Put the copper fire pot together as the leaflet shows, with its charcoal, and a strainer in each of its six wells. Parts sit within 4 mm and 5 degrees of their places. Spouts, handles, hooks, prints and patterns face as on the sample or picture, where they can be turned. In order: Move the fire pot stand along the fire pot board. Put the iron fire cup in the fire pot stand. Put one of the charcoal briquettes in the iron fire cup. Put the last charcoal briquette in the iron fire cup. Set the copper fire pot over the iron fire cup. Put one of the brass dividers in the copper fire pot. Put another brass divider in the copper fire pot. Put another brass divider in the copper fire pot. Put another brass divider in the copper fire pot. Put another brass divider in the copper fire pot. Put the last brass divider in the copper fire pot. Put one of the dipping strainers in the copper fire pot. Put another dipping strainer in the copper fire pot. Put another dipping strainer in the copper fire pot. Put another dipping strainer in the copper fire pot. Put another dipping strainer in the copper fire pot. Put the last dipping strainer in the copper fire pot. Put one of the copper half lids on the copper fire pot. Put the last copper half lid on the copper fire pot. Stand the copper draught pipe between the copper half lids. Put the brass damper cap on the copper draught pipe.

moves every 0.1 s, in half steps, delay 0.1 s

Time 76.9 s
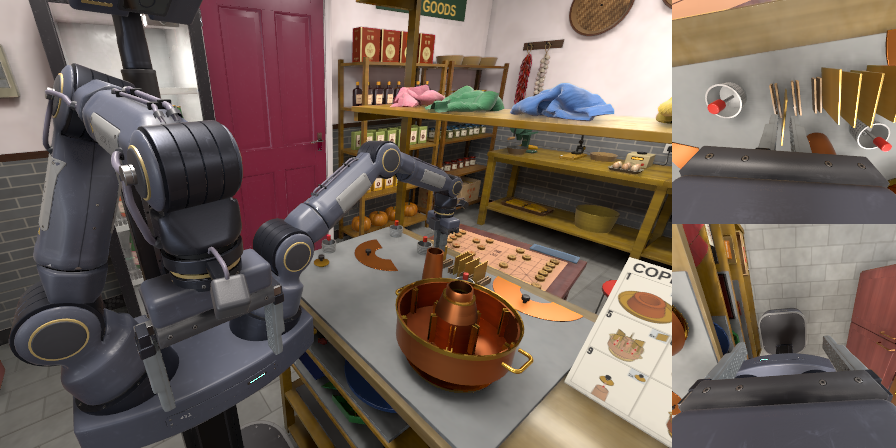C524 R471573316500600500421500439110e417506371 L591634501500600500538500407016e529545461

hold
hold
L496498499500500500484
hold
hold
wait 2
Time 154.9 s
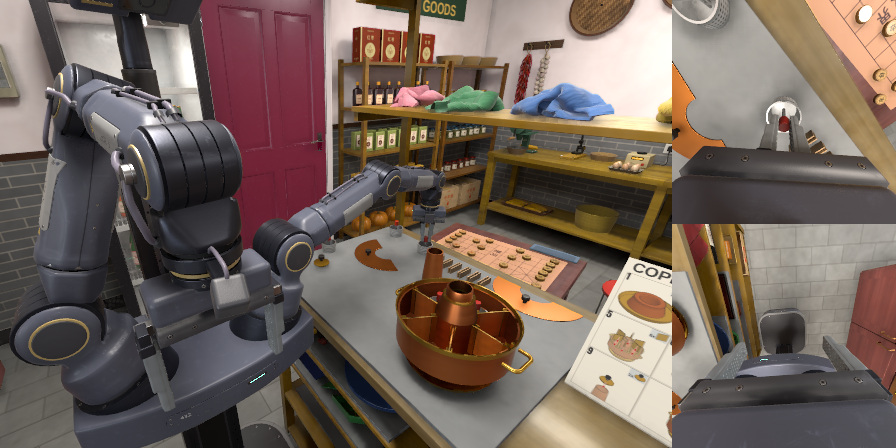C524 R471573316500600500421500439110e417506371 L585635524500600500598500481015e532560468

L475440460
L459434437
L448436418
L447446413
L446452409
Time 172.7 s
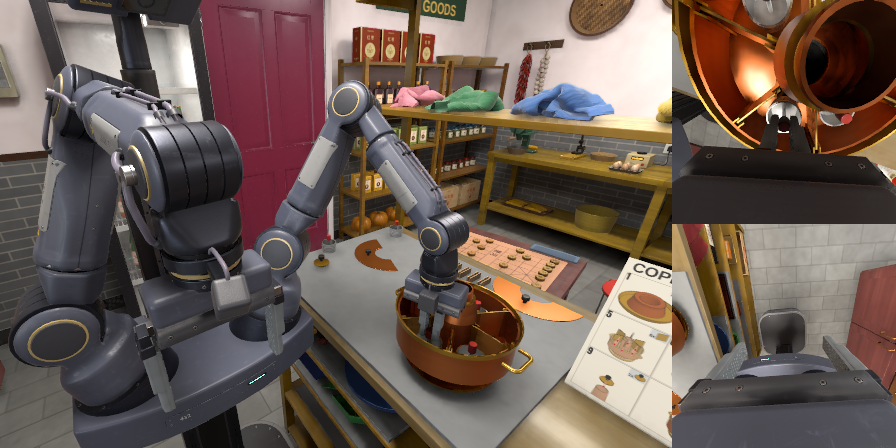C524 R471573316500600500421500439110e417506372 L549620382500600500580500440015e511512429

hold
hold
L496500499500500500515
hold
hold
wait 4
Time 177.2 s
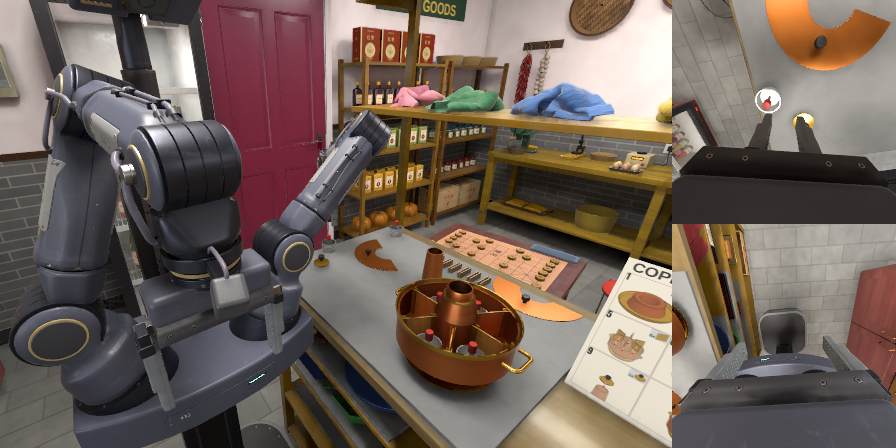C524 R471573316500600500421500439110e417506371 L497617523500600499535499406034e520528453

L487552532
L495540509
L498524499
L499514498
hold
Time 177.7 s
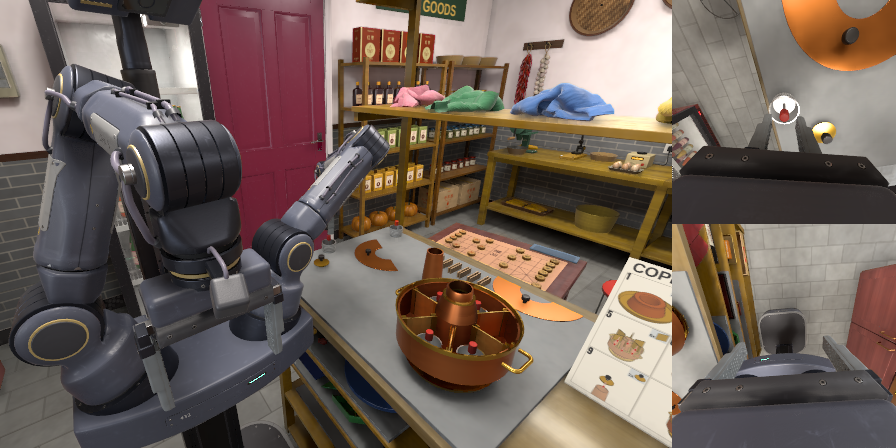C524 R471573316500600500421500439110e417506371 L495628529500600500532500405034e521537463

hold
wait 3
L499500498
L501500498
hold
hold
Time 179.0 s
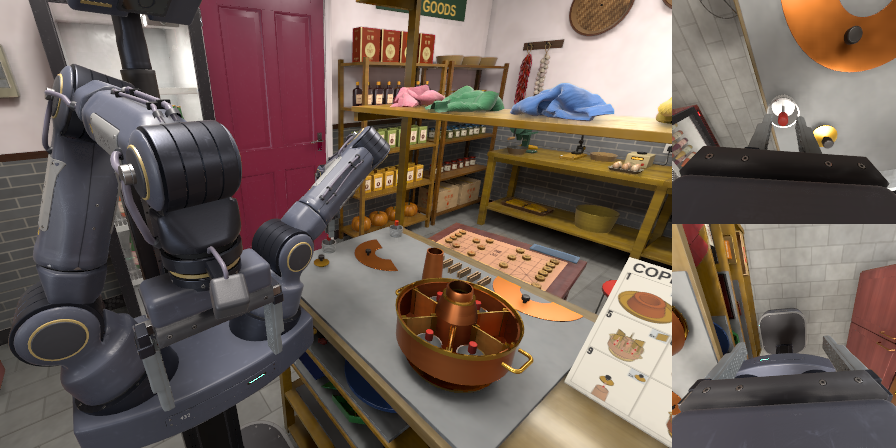C524 R471573316500600500421500439110e417506372 L495631529500600500532500405034e522539464

L498516499
hold
hold
L499498498500500500473
Le506506500
hold
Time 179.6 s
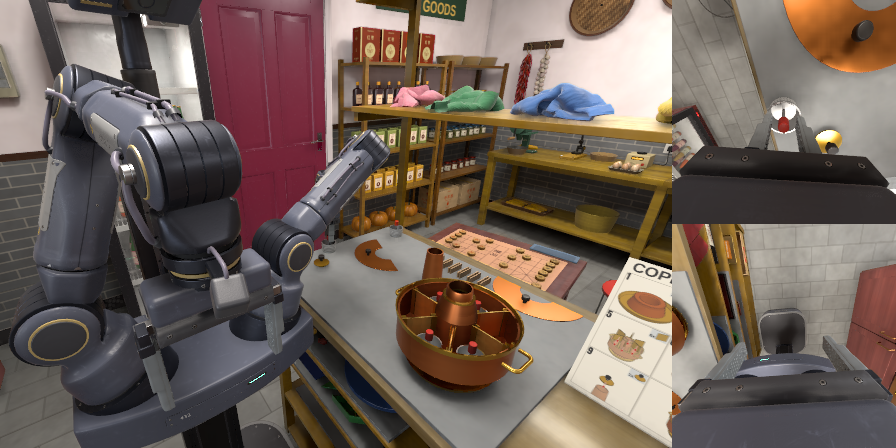C524 R471573316500600500421500439110e417506372 L495635529500600500532500405034e522541465

hold
hold
hold
hold
hold
L499480498
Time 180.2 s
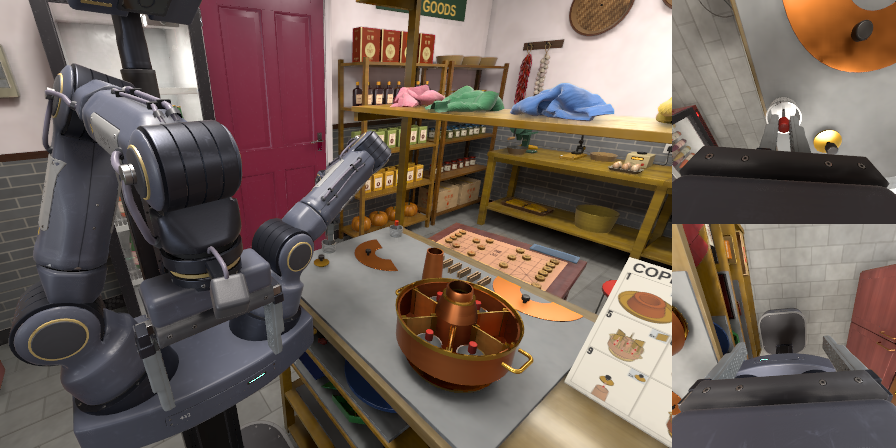C524 R471573316500600500421500439110e417506372 L495635529500600500532500405015e523541465

L502460494
L509434475500504500500
L516418455500508500500
L526416433500510500500
L532426420500510500500
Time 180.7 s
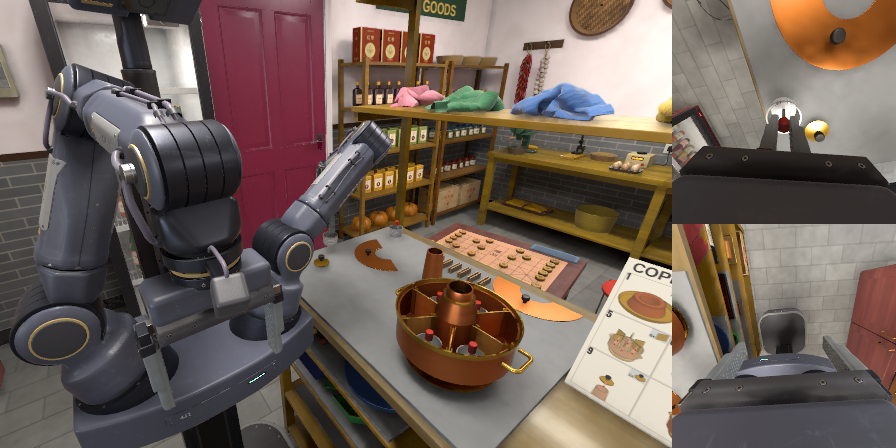C524 R471573316500600500421500439110e417506372 L497624525500600500530500404015e522532458

L534438412498510499500
L535446408498508499500
L536452404498508499500
L537458402498510499500
L537462402498510499500e310438476
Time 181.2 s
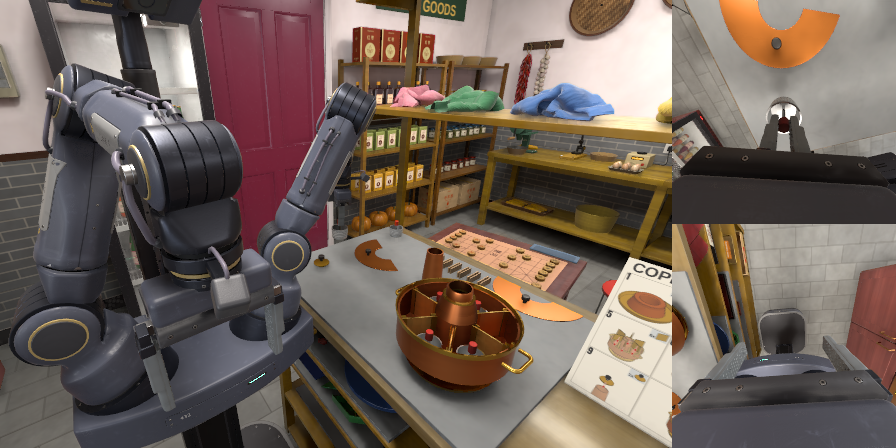C524 R471573316500600500421500439110e417506372 L505609505500600500523500403015e506510435

L539462403500510500500e334468484
L539460403502510501500
L542464397500510500500
L540468399500508500500
L541470395498510499500
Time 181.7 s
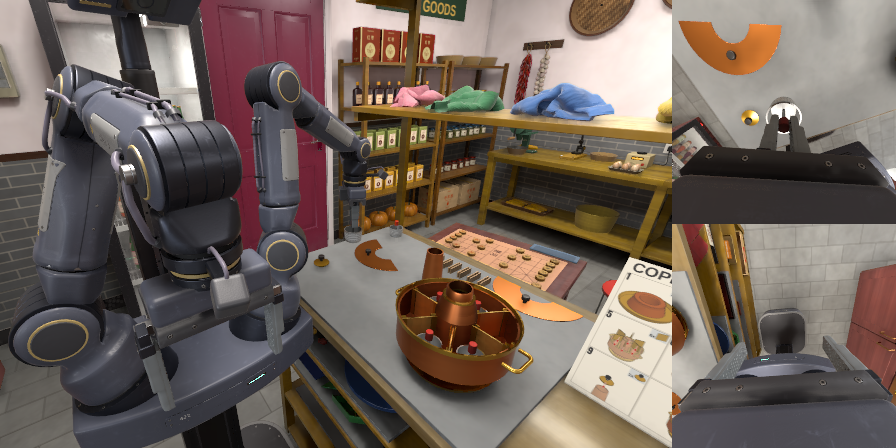C524 R471573316500600500421500439110e417506372 L516599477500600501513501401015e468501429

L540474397498510499500
L540476397498510499500
L541478395498510499500
L541480395498510499500
L543484395498508499500
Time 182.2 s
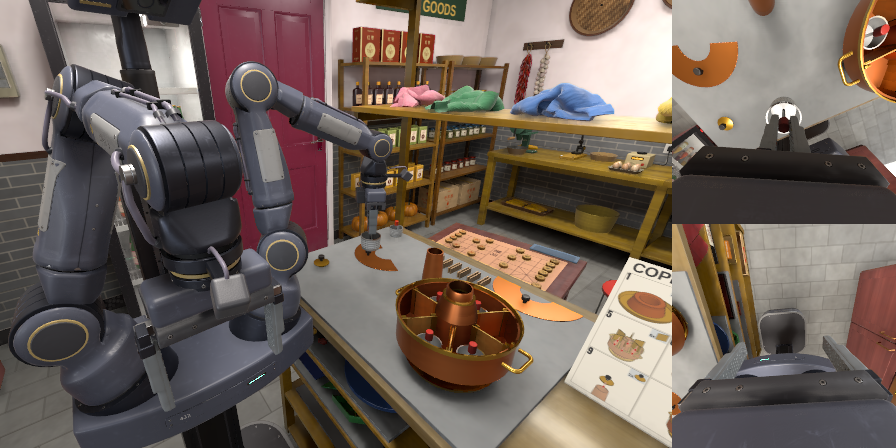C524 R471573316500600500421500439110e417506372 L527592451500600501504501400015e459502428

L543486394498508501500
L543488394498510501500
L543492395498510499500
L543496395498510499500
L543502394498510499500
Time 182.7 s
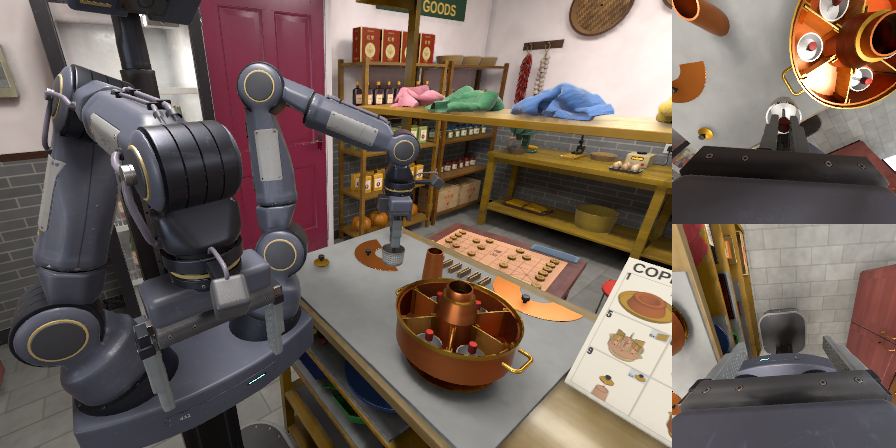C524 R471573316500600500421500439110e417506372 L538589424500600501496501400015e466502432

L538516405498510499500
L530530419498508499500
L517536451
L506536479
L499526498
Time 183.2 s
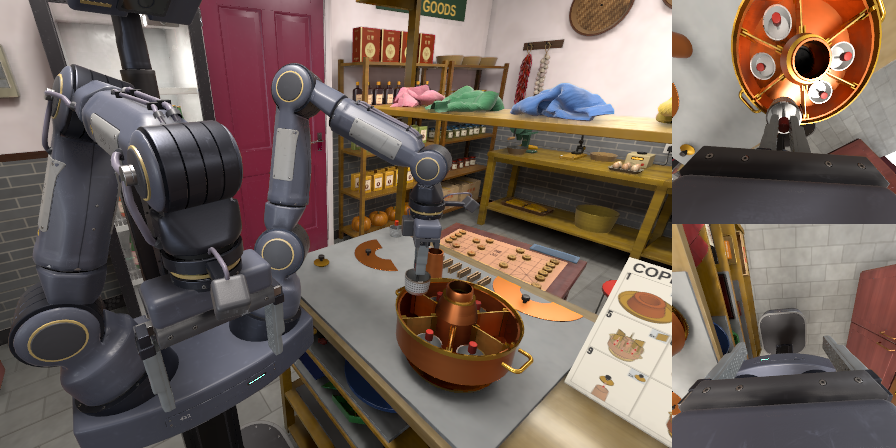C524 R471573316500600500421500439110e417506372 L547593403500600501489501401015e483503433

L497516503
hold
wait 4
L496498501
hold
L496498501
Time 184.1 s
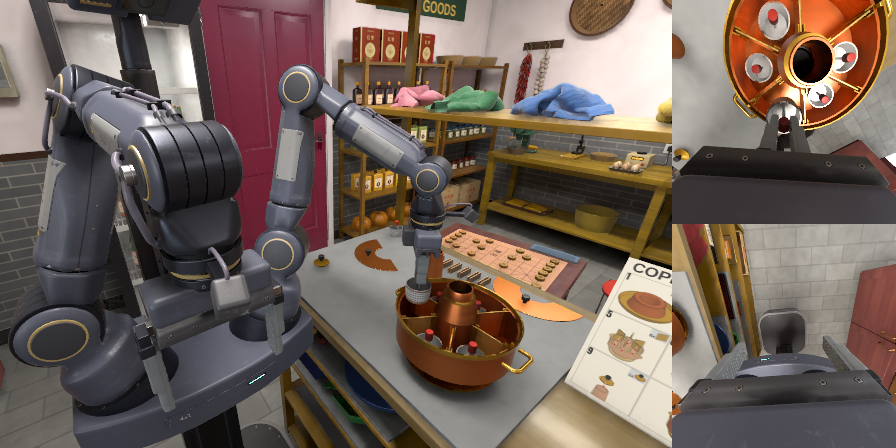C524 R471573316500600500421500439110e417506372 L547599402500600500489500401015e485503433

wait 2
L500508500
L500516500
L500524500
L498530499
L498544499
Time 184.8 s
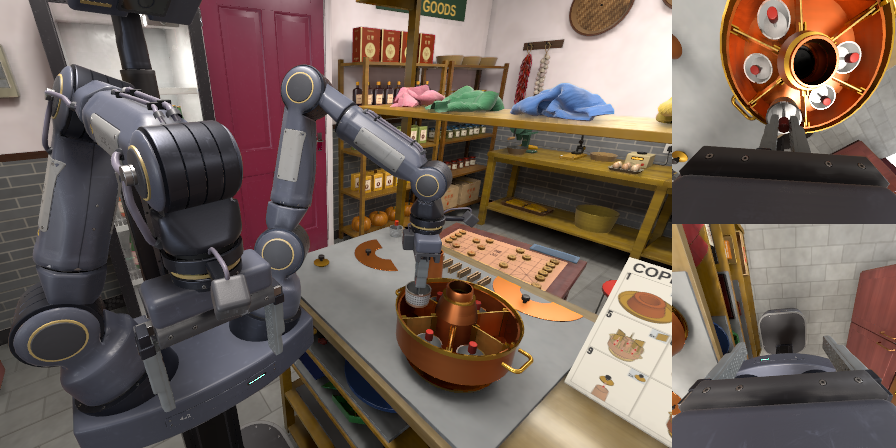C524 R471573316500600500421500439110e417506372 L548602402500600500489500401015e487504433

L498554501
L496558501
L496554499
L496544499
L498530501
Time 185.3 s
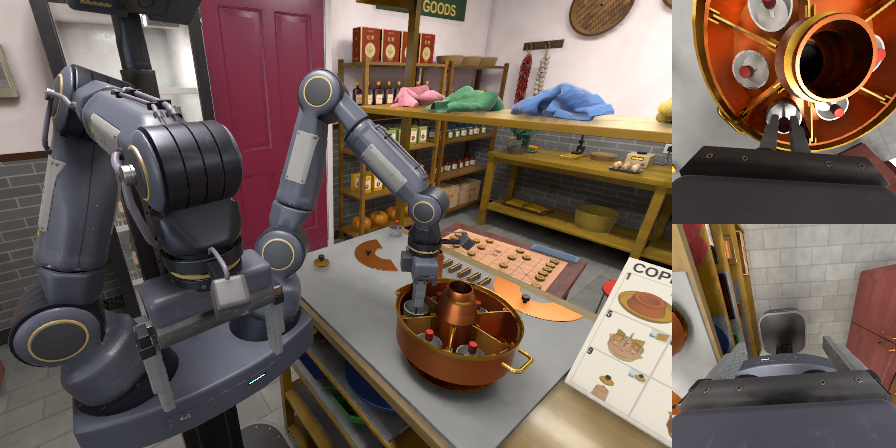C524 R471573316500600500421500439110e417506372 L548616402500600500489500401015e496506432

L498518501
L498510501
hold
hold
L498498499500502500515
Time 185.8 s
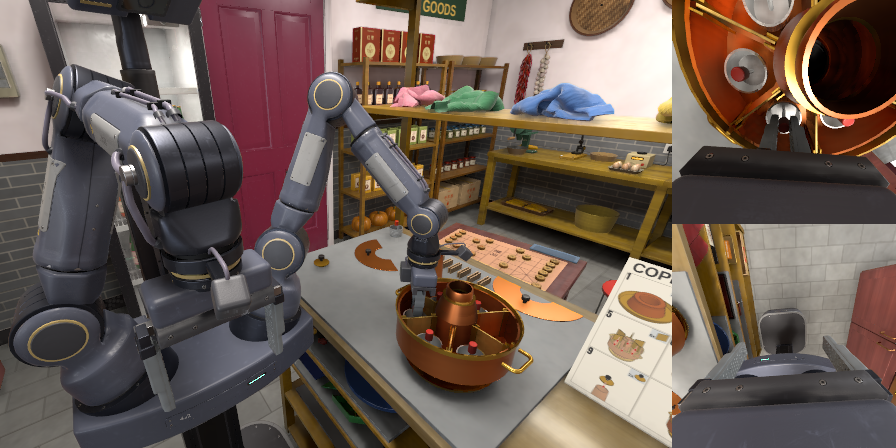C524 R471573316500600500421500439110e417506372 L548621402500600500489500401015e500507432

hold
hold
hold
hold
hold
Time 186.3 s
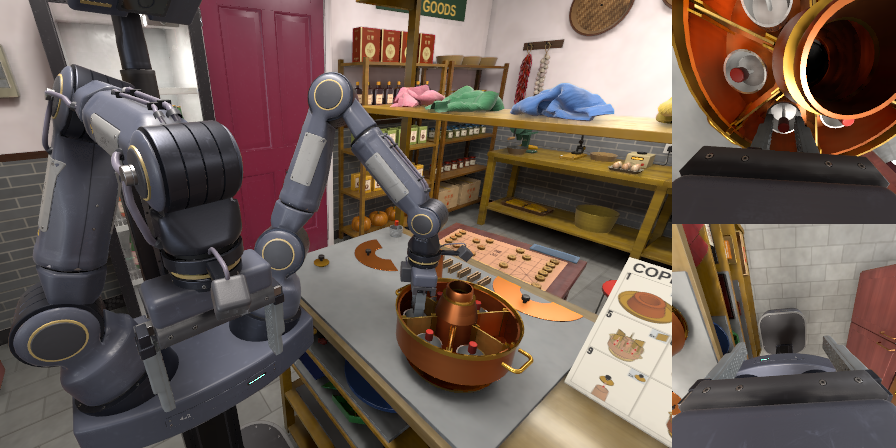C524 R471573316500600500421500439110e417506372 L548621402500600500488500401030e500507432

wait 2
L496480501
L497460503501498498500
L500432516501494498500
L501418535501488498504
L503422565499482498500
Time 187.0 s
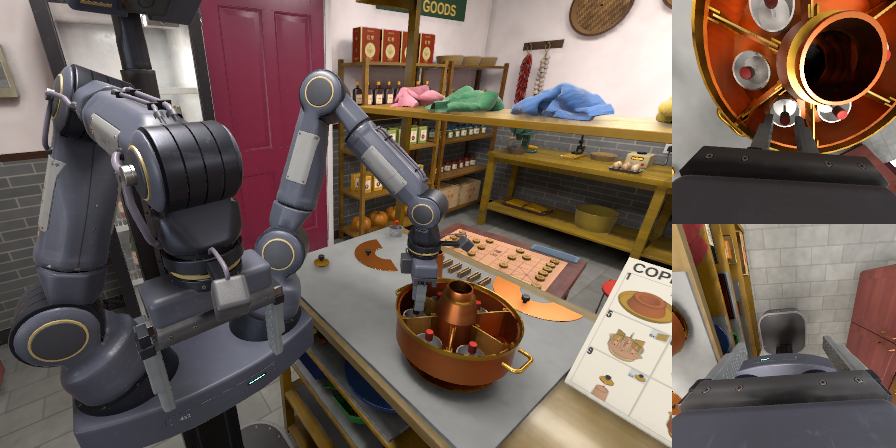C524 R471573316500600500421500439110e417506372 L548613403501600500490500401030e494505432

L507438589499476496500
L509458604500474494500
L510470610502474494500e467492485
L511480613502476494500
L511486613502476494500
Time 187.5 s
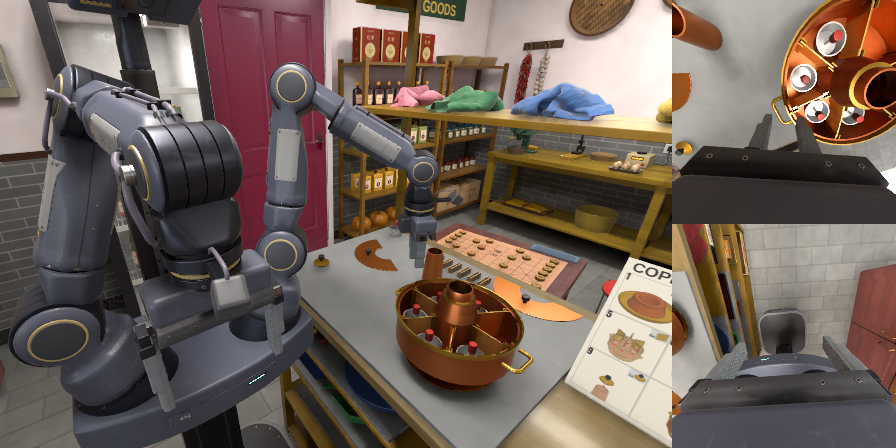C524 R471573316500600500421500439110e417506372 L551599425505600500510500400034e480502431

L511490613502474492500
L511496615504474493500
L510500617503474495500
L511504615502474494500
L511506615504474493500
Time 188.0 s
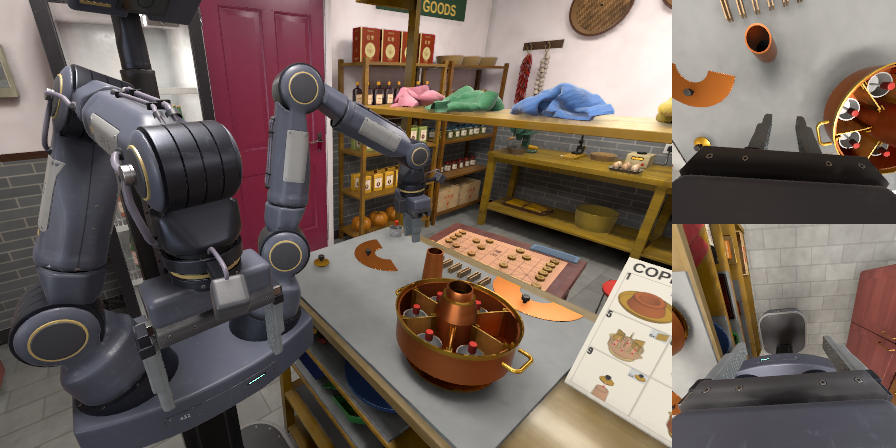C524 R471573316500600500421500439110e417506372 L554597455509600503531500405034e483502430

L511510615504474493500
L511512615503474495500
L509514612503476495500
L509516614506474493500
L509518612506474493500
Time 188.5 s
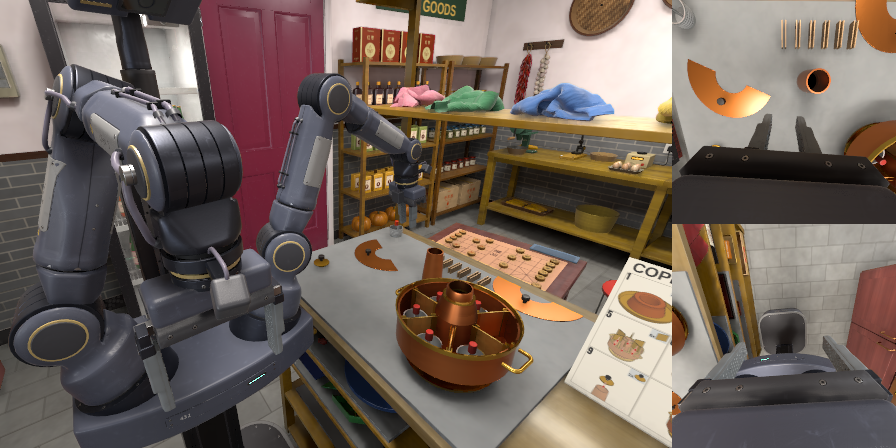C524 R471573316500600500421500439110e417506372 L557600484513599508552500415034e497507433

L511520615505474495500
L511520613503474495500
L510520610503476495500
L509520612506474493500
L509520612505474495500
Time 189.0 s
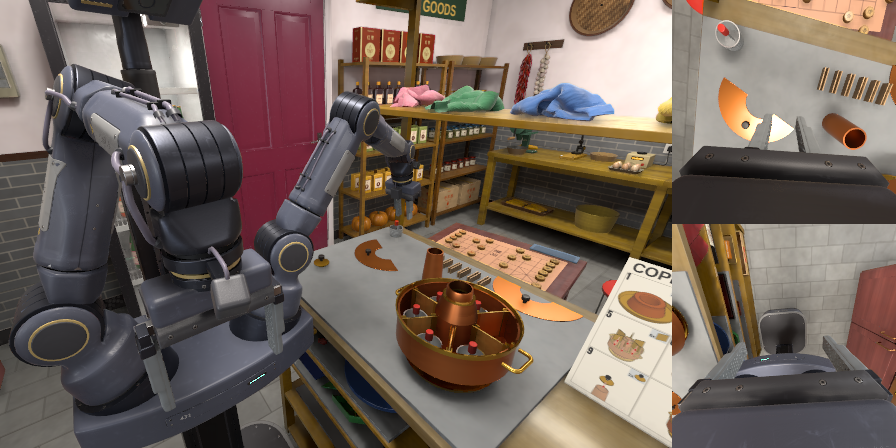C524 R471573316500600500421500439110e417506371 L560606513515598514570500429034e513518444

L509520614505474495500e534566567
L509522612507476496500
L508522610507474496500
L510528610505474495500
L510534610505474495500
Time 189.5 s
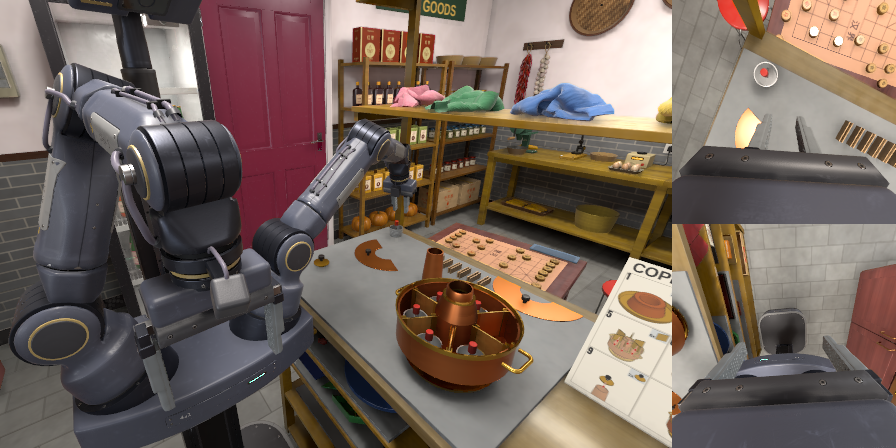C524 R471573316500600500421500439110e417506371 L563612542514597522584500446034e522535461

L507546591507478496500
L504554569505482497500
L503550536502490499500
L501540513502496499500
L501524498
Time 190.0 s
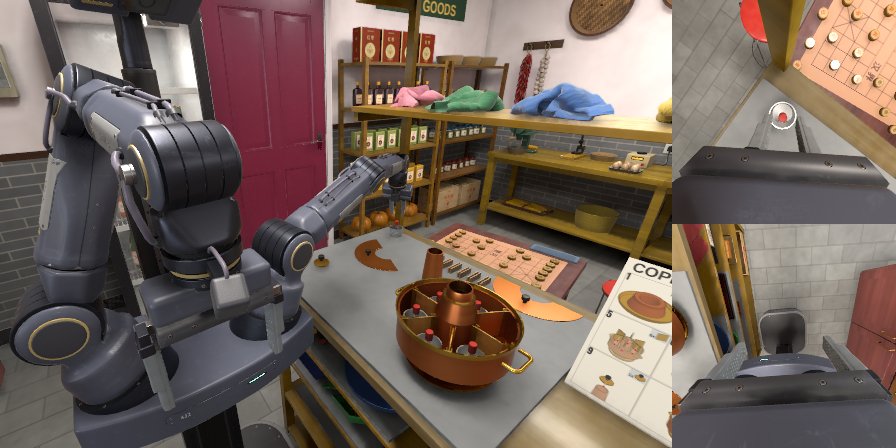C524 R471573316500600500421500439110e417506371 L565624563511596527592500462034e522561478

L499514498
L499504498
hold
L499498498
hold
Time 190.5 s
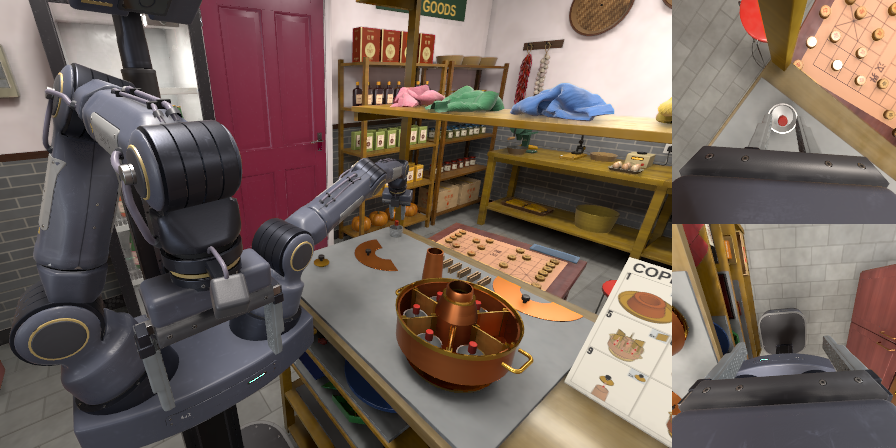C524 R471573316500600500421500439110e417506371 L565628563512595528593500462034e523561477

hold
hold
L499498498
hold
L499498498
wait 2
L498512499
L496528499
L496534499
L499526498
L499514498
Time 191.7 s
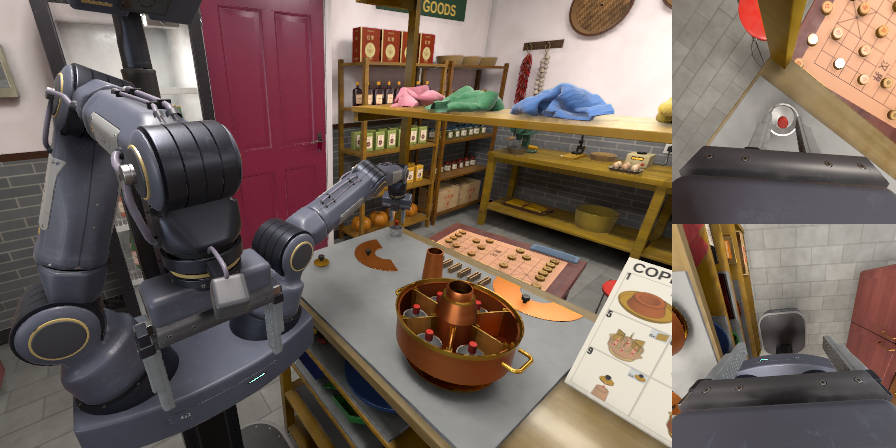C524 R471573316500600500421500439110e417506371 L565633563512595528593500462034e524563477

hold
hold
L496498499500500500473
hold
hold
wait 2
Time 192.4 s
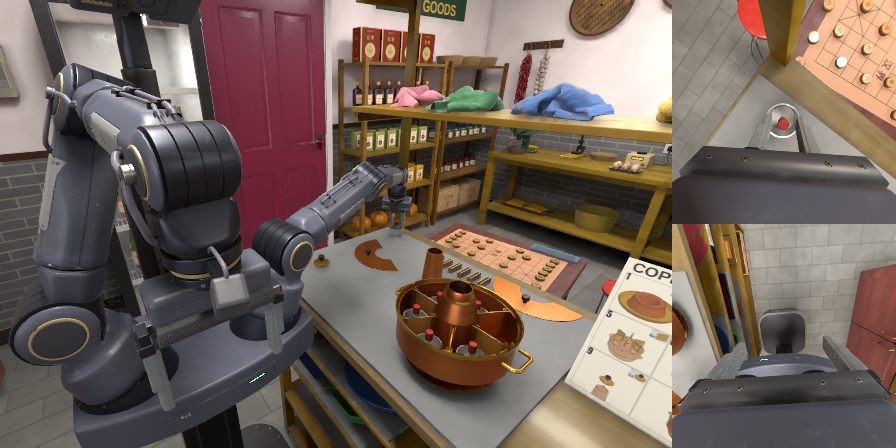C524 R471573316500600500421500439110e417506371 L565635563512595528593500462034e524564477

hold
hold
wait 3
L497480495
L495460486
L489442458500496500500
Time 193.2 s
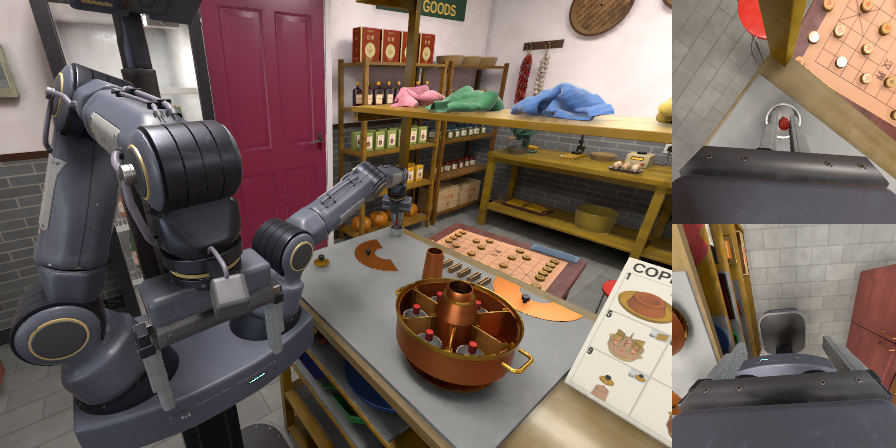C524 R471573316500600500421500439110e417506371 L565635563512595528593500462015e524563477

L480438426500492500500
L480440406500490500500
L481446395500490500500
L485454393499488502500
L492458390498488501500
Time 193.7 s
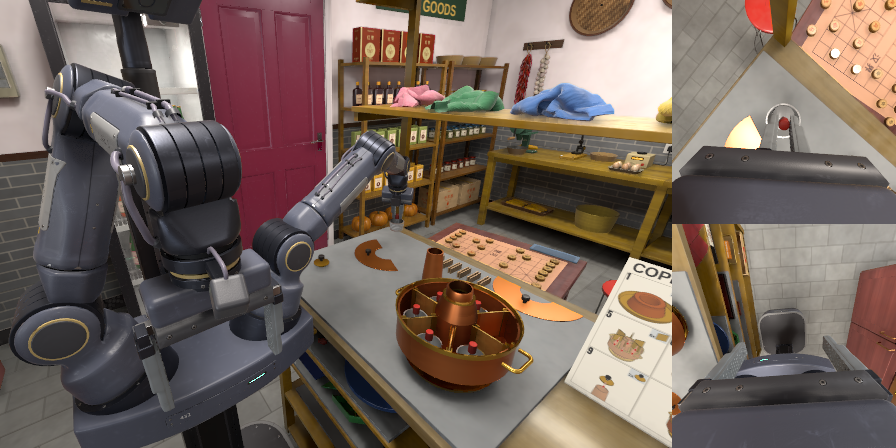C524 R471573316500600500421500439110e417506371 L561620545510595530595500468015e525538460

L499462390498490501500
L503462387500490500500
L509464391500488500500
L514466388500488500500
L518470389499488502500
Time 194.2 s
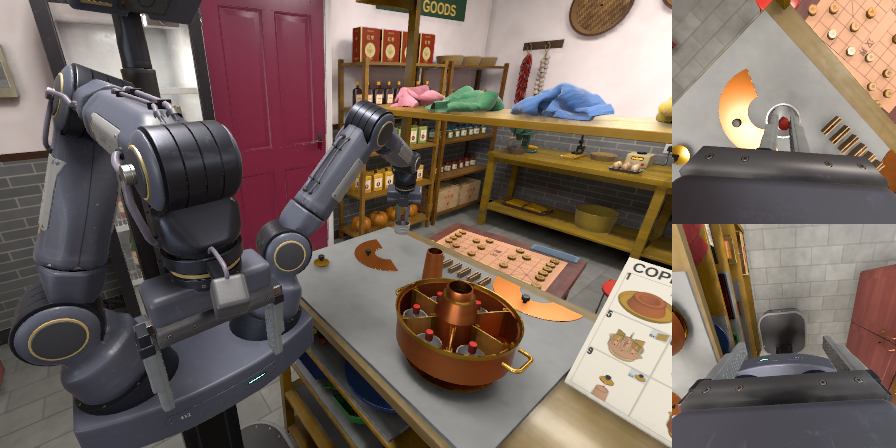C524 R471573316500600500421500439110e417506372 L561610517508595530597500477015e519520440

L521472392499490502500
L525474391498490499500
L525476391498490499500
L527480391500488500500
L530480390500488500500
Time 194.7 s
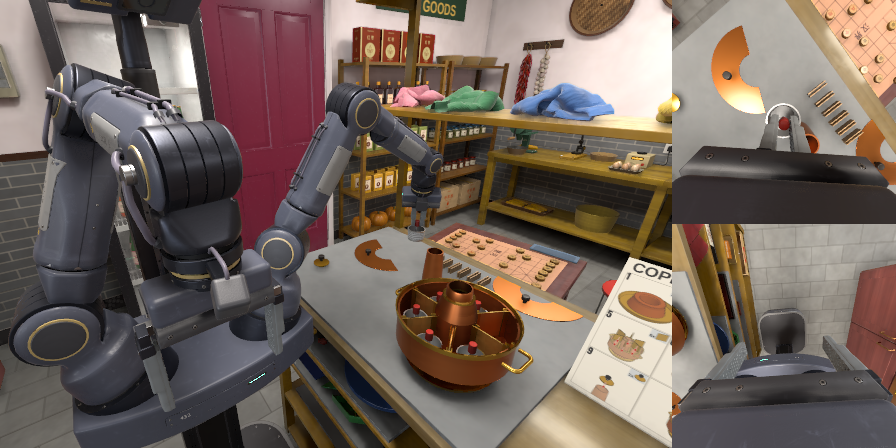C524 R471573316500600500421500439110e417506372 L567604489504595530599500486015e509511429

L532482390500488500500
L532484390500488500500
L532486389500490500500
L532486390500490500500
L530484388498490499500
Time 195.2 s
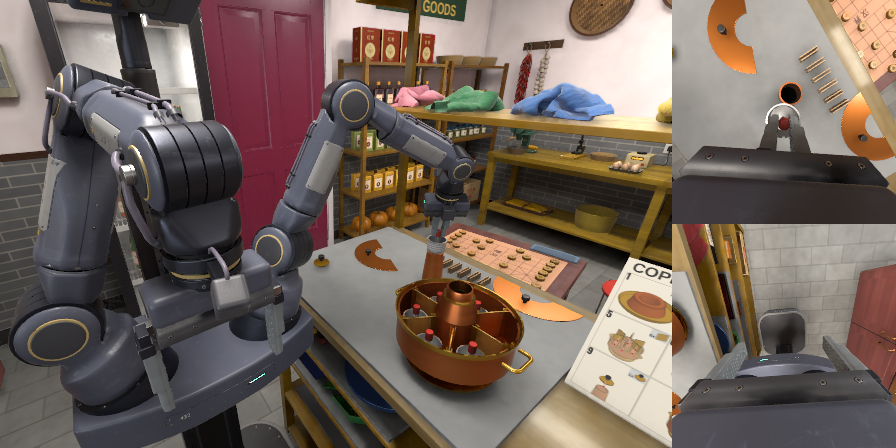C524 R471573316500600500421500439110e417506372 L575600463501595531600500496015e507509425

L527484391498488499500
L526484389500488500500
L523482390500490500500
L519480391500490500500
L515478390498490499500
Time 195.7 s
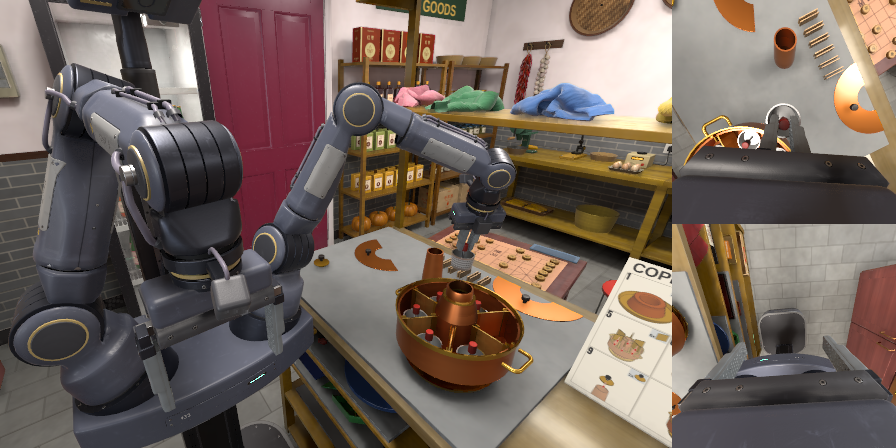C524 R471573316500600500421500439110e417506372 L583596434498595531600500506015e512511416

L511476389500490500500
L505476388500488500500
L500480386501488498500
L497486389501490498500
L492502400500492500500
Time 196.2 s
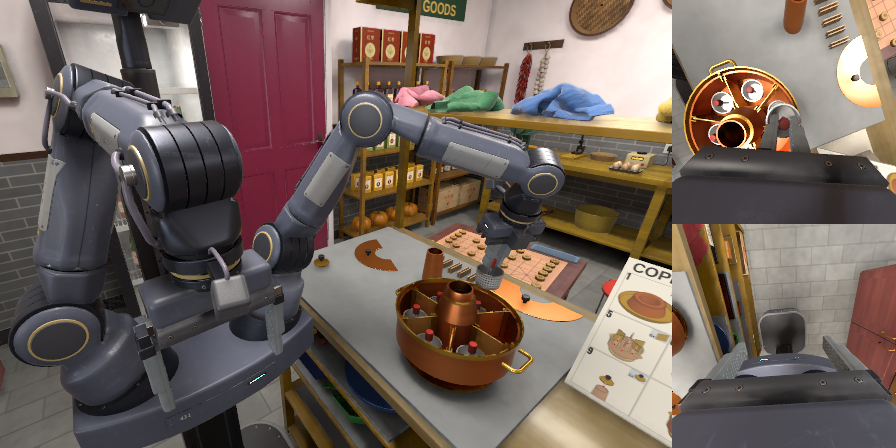C524 R471573316500600500421500439110e417506372 L587590402495595531599500516015e516514404

L488520414498492499500
L491532448498494499500
L493534479
L496528499
L498516501
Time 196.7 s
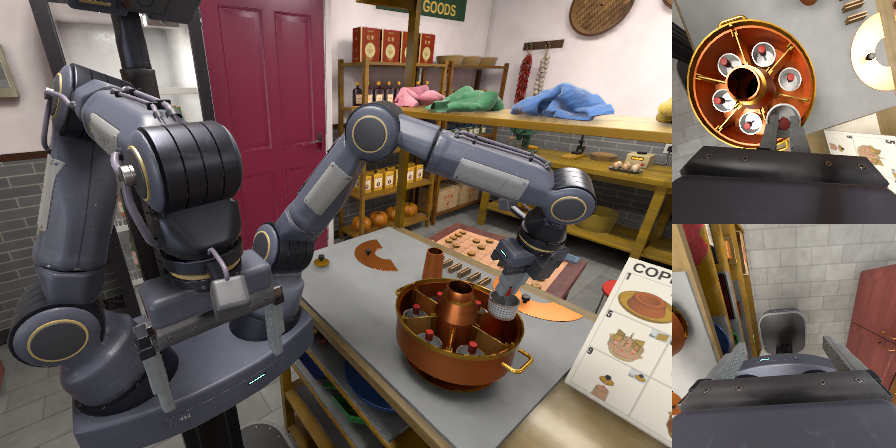C524 R471573315500600500421500439110e417506372 L586596385493595530598500522015e519518395

hold
hold
L496498501
hold
L498500501
L498508501
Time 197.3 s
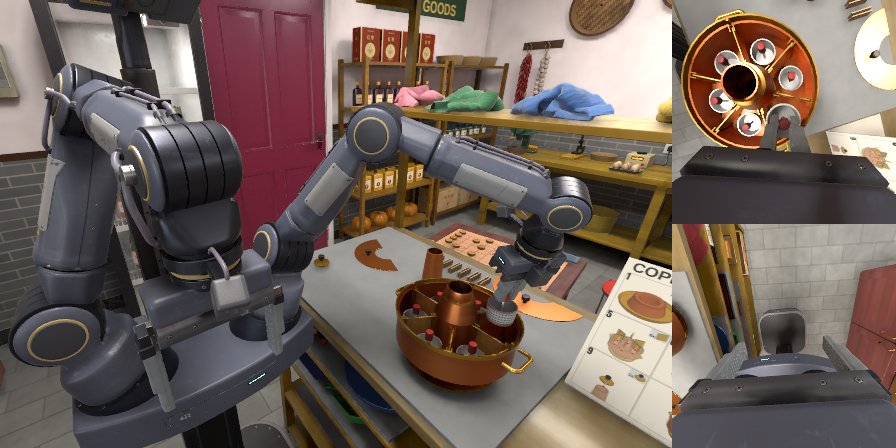C524 R471573316500600500421500439110e417506372 L585598385493595530598500522015e519518395

L497520503
L497536503
L498548501
L498560499e519520493
L498566499
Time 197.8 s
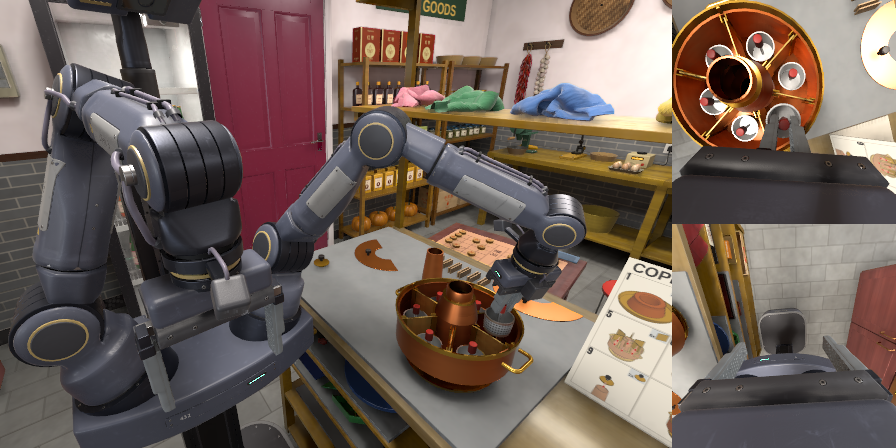C524 R471573316500600500421500439110e417506372 L586607385493595530598500522015e521520393

L496560501
L496548501
L498528501
L498514501
L498504499
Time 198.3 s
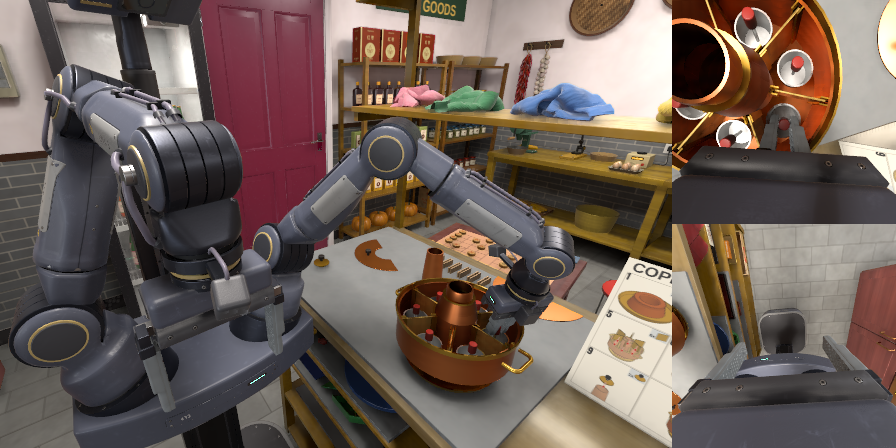C524 R471573316500600500421500439110e417506372 L586620385493595530598500522015e525524391

hold
hold
L498498501500500500515
hold
hold
hold
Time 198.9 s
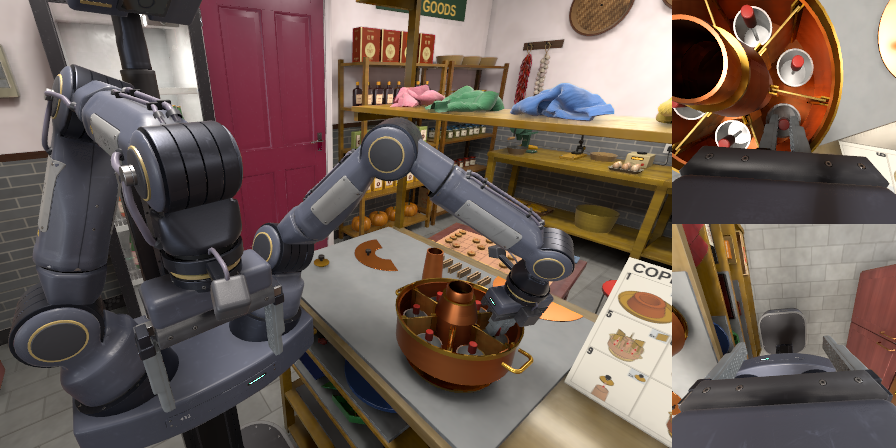C524 R471573316500600500421500439110e417506372 L586620385494595530598500522023e525525391

L496498499
hold
hold
L498498501
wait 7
L495480503
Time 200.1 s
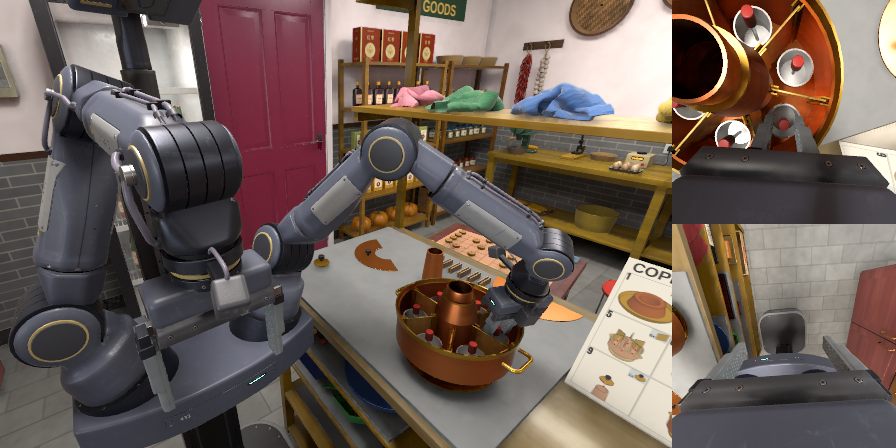C524 R471573316500600500421500439110e417506372 L586620385494595530598500522030e525525391

L496456501
L498424501
L498402501
L492398514500502500500
L485402531498504499512
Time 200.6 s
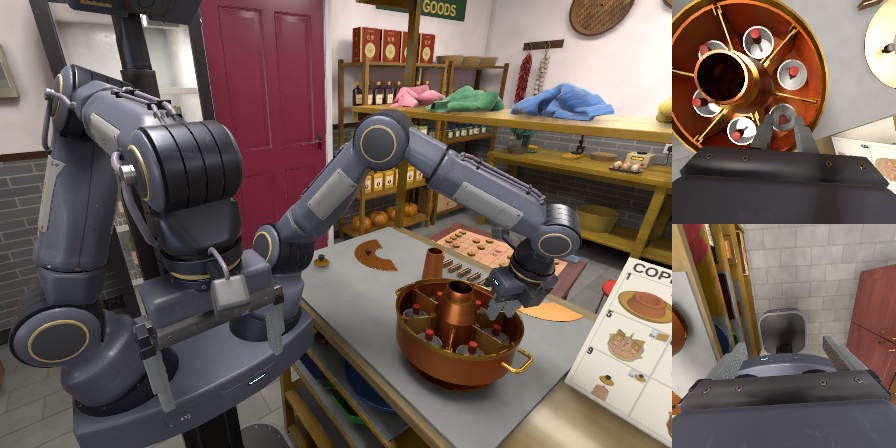C524 R471573316500600500421500439110e417506372 L585607386494595530598500522030e521520394

L473430563496510499500
L462460589494514500500
L456484602494518500500
L455494604494518500500
L455502606494518498500
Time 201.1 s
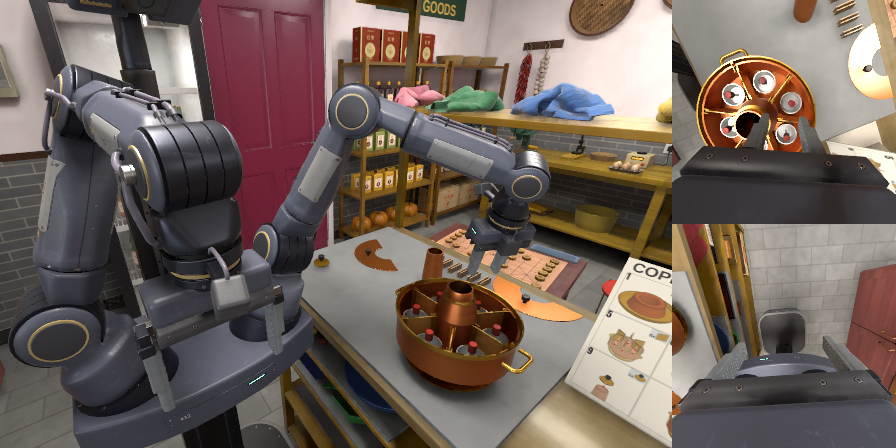C524 R471573316500600500421500439110e417506372 L579592402497596526599500513042e510510410

L455508604494516498500
L455514604494516500500
L456518602494518500500
L456522602494518500500
L456524600494516500500
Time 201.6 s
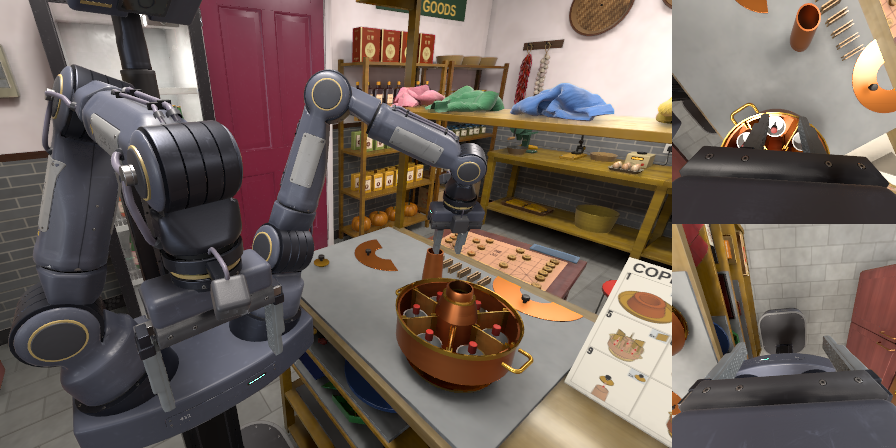C524 R471573316500600500421500439110e417506372 L568595429501598521600500497042e497506429

L456528600493516502500
L456532602493518502500
L456534600494518500500
L457534598494518500500
L458536596494518500500
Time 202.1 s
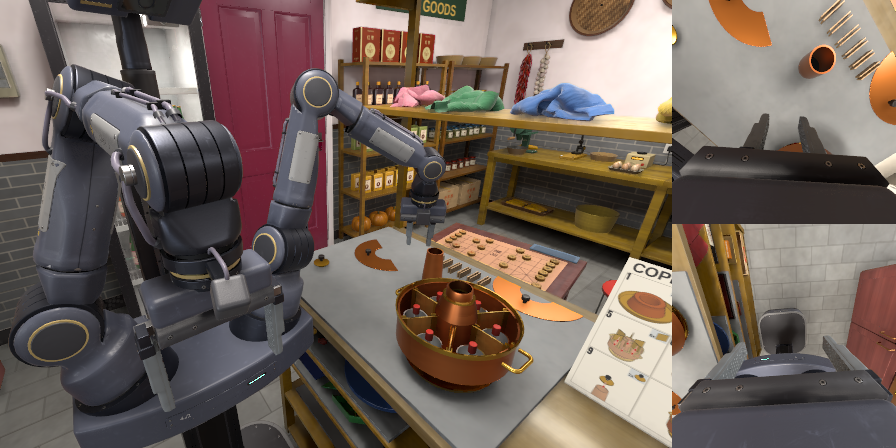C524 R471573316500600500421500439110e417506372 L558603455503599514598500481042e489505436

L458538601493518502500
L459536599495518503500
L458534601496518501500
L457534598496518501500
L457532598493518502500
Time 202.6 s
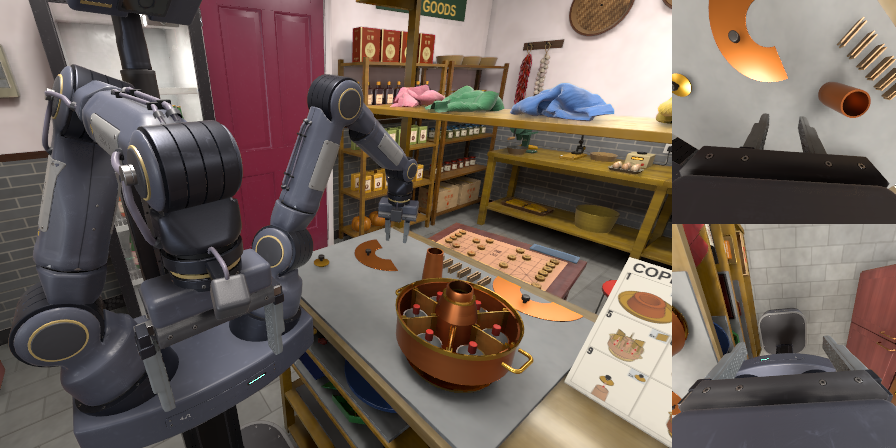C524 R471573316500600500421500439110e417506372 L547613480503600508594500467042e504508428

L456532600493520502500
L456532602493520502500
L455536600495518503500
L459542592495516503500
L465556576498516501500
